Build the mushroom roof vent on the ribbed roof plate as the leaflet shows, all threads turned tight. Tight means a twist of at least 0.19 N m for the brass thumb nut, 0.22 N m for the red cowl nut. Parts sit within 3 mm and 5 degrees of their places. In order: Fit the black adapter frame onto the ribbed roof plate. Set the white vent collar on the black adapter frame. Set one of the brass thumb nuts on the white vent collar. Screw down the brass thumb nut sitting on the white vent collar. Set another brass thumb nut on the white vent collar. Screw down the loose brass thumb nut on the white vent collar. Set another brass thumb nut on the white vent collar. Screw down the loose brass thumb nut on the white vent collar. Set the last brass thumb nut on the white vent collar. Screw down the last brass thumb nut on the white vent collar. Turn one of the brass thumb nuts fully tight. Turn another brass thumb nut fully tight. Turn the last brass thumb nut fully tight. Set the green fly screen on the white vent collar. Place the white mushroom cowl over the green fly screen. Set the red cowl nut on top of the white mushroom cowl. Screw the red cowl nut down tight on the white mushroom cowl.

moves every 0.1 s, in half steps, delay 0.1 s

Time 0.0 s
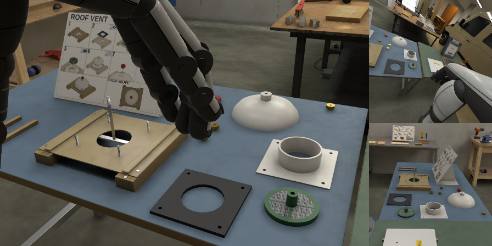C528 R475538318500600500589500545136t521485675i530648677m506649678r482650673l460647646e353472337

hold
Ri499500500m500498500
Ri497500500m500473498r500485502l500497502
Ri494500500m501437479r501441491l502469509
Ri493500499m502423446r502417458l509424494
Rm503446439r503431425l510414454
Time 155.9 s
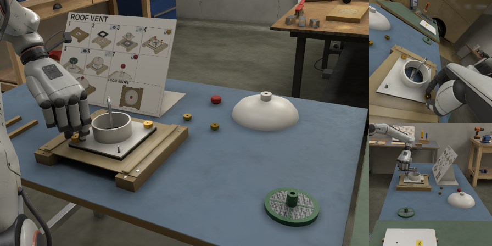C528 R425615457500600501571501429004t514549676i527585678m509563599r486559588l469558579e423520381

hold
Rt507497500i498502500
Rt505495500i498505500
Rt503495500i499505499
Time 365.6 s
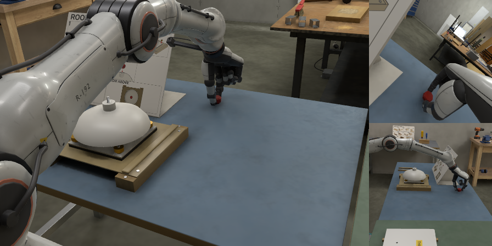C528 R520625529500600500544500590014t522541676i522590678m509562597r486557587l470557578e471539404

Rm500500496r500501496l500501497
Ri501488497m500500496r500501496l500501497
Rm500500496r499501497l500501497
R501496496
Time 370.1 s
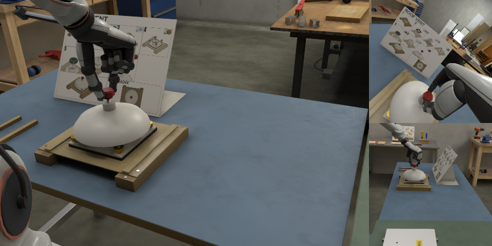C528 R448589464500600500544499590015t522541676i522591678m510564589r485560580l469559573e437474342

R501508496
R501506498
R501506498
R501504498
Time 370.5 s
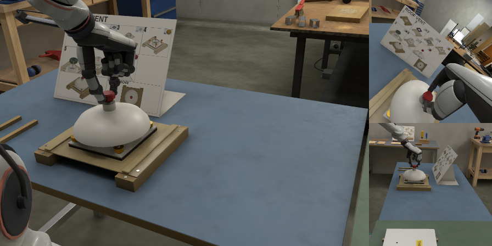C528 R448591464501600501544499590015t522541676i522590678m510564589r485560580l469559573e437474343

R501498498
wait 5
Rt501513497i502487497
Rt500503499i500498499m500500502r500499502l500500502
Rt500495500i500505500m500500504r500499503l500499503
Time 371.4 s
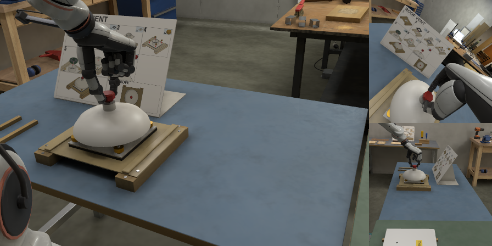C528 R448590464501600501544499590015t522541676i522590678m510564589r485560580l469559573e437474343

Rt496496500i504504500m500499504r500499504l501499503
Rt488499500i511501500m500500504r500500503l501499503
Rt482505500i517495500m500500503r500500503
Rt482509500i517491500l501500502
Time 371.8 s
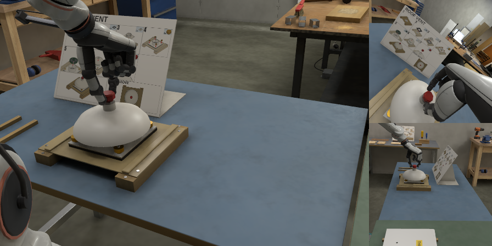C528 R448591464501600501544499590020t513537676i530594678m510563594r486559585l469558577e437474343

Rt490510500i510490500m500500502r500500502
Rt500511500i500489499
Rt509513499i494487497m500500502l500500501
Rt511513498i493487496r500499501
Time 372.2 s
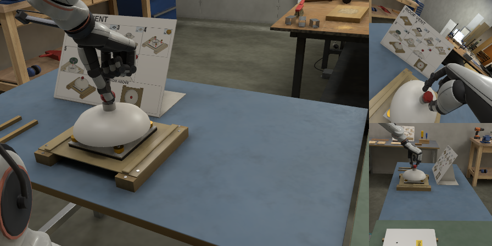C528 R448591464501600500544499590002t501549676i541581678m510564597r486559587l469558578e437474343

Rt511508499i494492497
Rt512507499i494492497l501500501
Rt513507499i493493497m500500501r500500501
Rt514507498i492492496
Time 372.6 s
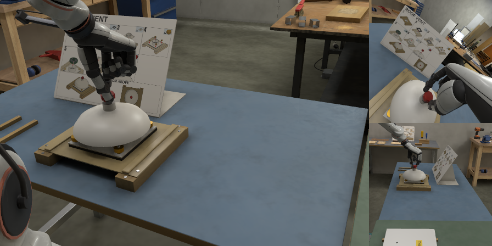C528 R448591464500600501544499590004t505547676i538583678m510564598r486558588l469558579e437474343

Rt515508497i491492496
Rt515510497i491491496
Rt514512496i492490496
Rt512513496i494488496
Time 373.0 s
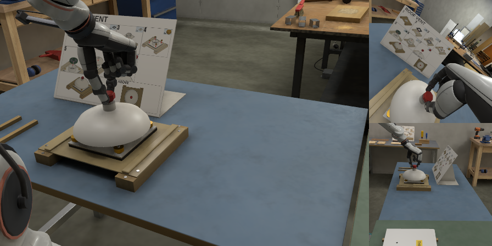C528 R448591464500600501544499590013t514542676i528589678m510564599r486558588l469558580e437474343

Rt510514496
Rt504498500i498502500
Rt502496500i500505500
Rt499496500i501505500
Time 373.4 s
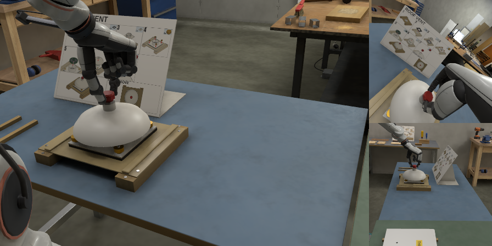C528 R448591464501600501544499590017t521539676i522591678m510564599r486558588l469558580e437474343

Rt492499500i508502500
Rt484504500i515497500
Rt481509500i518492500
Rt486510499i513490499
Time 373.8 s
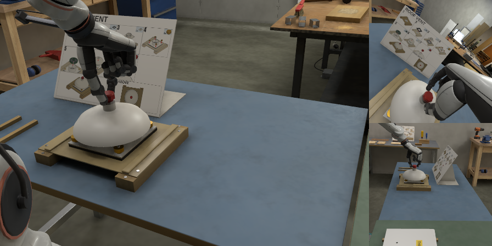C528 R448591464501600501544499590018t509539677i534593678m510564599r486558588l469558580e437474343

Rt496510499i504490499
Rt506512499i496488498
Rt510513499i492487497
Rt512508500i494491497
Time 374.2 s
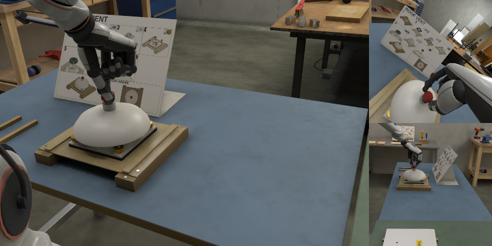C528 R448591464501600501544499590003t502549676i541582678m510564599r486558588l469558580e437474343

Ri494491496
Rt513507498i494492496
Rt514508498i492492496
Rt515508497i491492496
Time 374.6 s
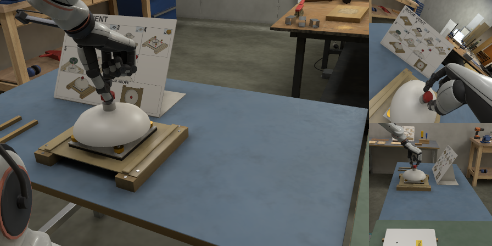C528 R448591464501600501544499590006t505546676i538584678m510564599r486558588l469558580e437474343

Rt516509497i491491496
Rt516511497i492489496
Rt514513496i493488496
Rt512515496i495487496
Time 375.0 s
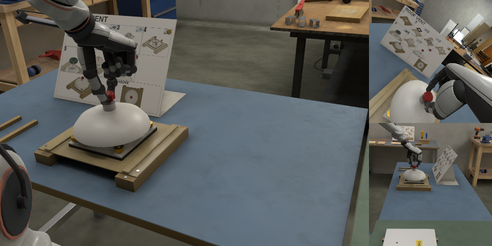C528 R448591464501600501544499590015t515540676i527590678m510564599r486558588l469558580e437474343

Rt505500499i496501499
Rt502498500i499503500
Rt500497500i500504500
Rt495498500i505502500
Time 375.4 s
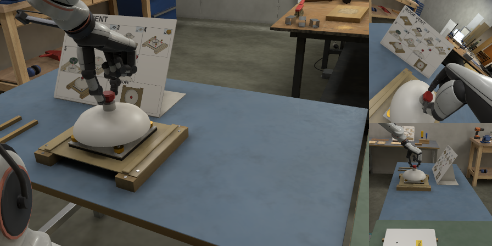C528 R448591464501600501544499590020t521538676i522593678m510564599r486558588l469558580e437474343

Rt487502500i513498500
Rt481507500i518493500
Rt483510500i516490500
Rt492510499i507491499
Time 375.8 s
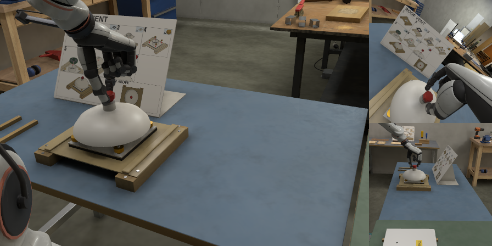C528 R448591464501600501544499590015t505540677i538590678m510564599r486558588l469558580e437474343

Rt503512499i499489498
Rt509513499i493487497
Rt512509499i493490497
Rt512508499
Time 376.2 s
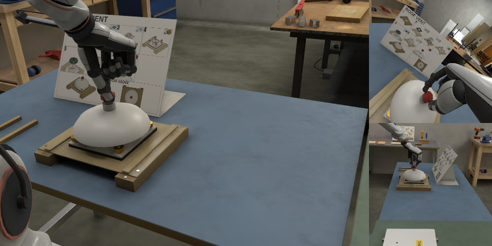C528 R448591464500600501544499590003t501548676i541582678m510564599r486558588l469558580e437474343

Rt513508499i494491497
Rt513509498i493491496
Rt514509498i492492496
Rt515510497i491491496
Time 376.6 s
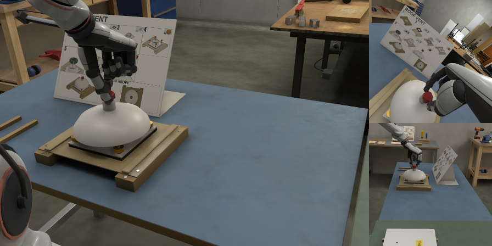C528 R448591464501600501544499590009t507545677i536585678m510564599r486558588l469558580e437474343

Rt514511496i491490495
Rt513512496i492489496
Rt512514496i495488496
Rt505500500i496501500
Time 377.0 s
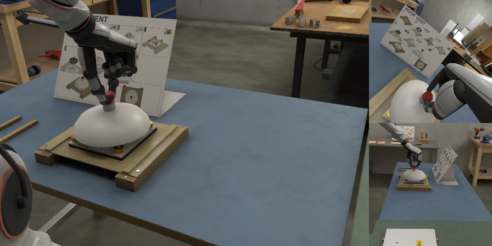C528 R448591464501600501544499590015t518541676i524590678m510564599r486558588l469558580e437474343

Rt502497500i498503500
Rt501495500i499505500
R501498498t498497499i502503499
Rt490500500i509501500
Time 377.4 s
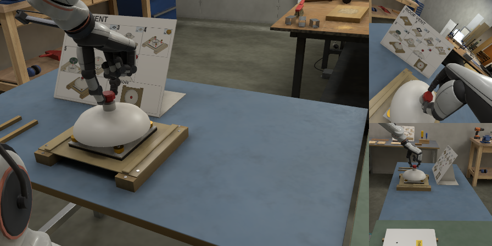C528 R448591464501600501544499590020t521537676i522594678m510564599r486558588l469558580e437474343

Rt483505500i516496500
Rt481509500i518491500
Rt488510500i512490500
Rt498511499i502490499
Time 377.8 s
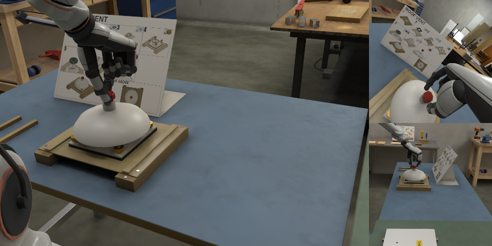C528 R448591464501600501544499590012t502543676i541588678m510564599r486558588l469558580e437474343

Rt508513499i495488498
Rt511513498i492487496
Rt511507499i494491497
Rt512507499i494492497
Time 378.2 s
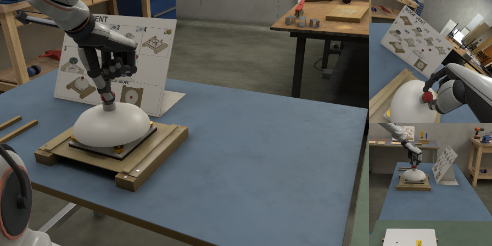C528 R448591464500600501544499590002t502550676i540581678m510564599r486558588l469558580e437474343

Rt513507499i494492497
Rt514507498i493492496
Rt515508498i492492496
Rt515509497i491491496
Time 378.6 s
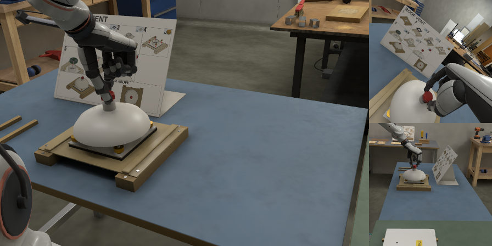C528 R448591464500600501544499590008t508545676i535585678m510564599r486558588l469558580e437474343

Rt515511497i492490496
Rt513513496i493489496
Rt511514496
Rt504499499i496502499
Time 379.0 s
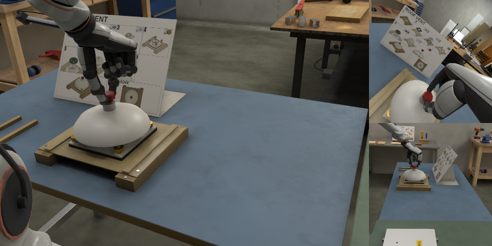C528 R448591464501600501544499590015t518540677i524590678m510564599r486558588l469558580e437474343

Rt502496500i498505500
Ri500505500
R501498498t494498500i507502500
Rt485502500i514497500
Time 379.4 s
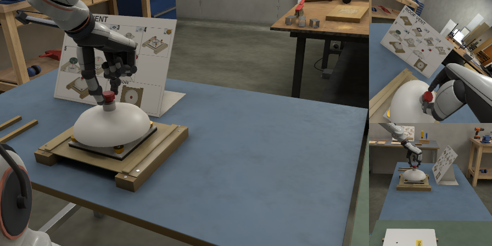C528 R448591464501600501544499590021t521537676i522595678m510564599r486558588l469558580e437474343

Rt480508500i518492500
Rt484510500i515491500
Rt495511499i506491499
Rt505512499i497489498
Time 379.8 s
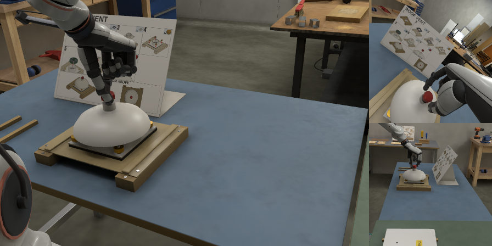C528 R448591464501600501544499590009t500545677i543586678m510564599r486558588l469558580e437474343

Rt510513498i492486496
Rt512508500i494490498
Rt512508499i494491497
Rt513507499i494492497
